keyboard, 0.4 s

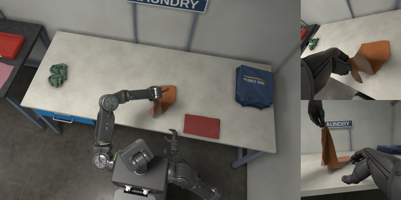R 159 1567 526, -49 54 69, 54 -43 72, 46, tips 13 10 105, 18 68 105, 3 69 105, -10 69 102, -23 71 92. L 67 1388 716, 29 95 -11, 56 -26 -79, 0, tips 11 -49 98, 18 -46 105, 3 -44 104, -11 -41 102, -24 -42 92. Base. Camera 2467, 2 89 45, 100 -2 0

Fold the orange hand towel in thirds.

R> a14 r5 w19 i6 e11 j8 x1 L> d21 r4 s3 q2
